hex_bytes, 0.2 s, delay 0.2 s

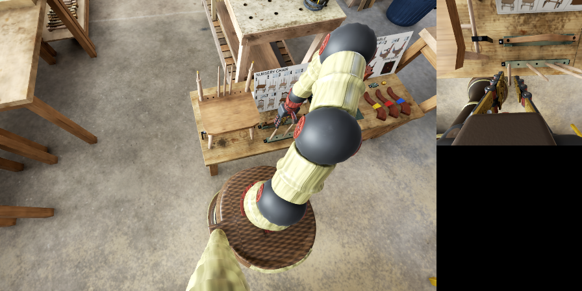R 361 988 518, 0 100 -1, 97 0 24, 24. Base. Camera 1236, 0 93 36, 100 0 0

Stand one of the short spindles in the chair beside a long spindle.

7FB8007FF800800800D19800800800
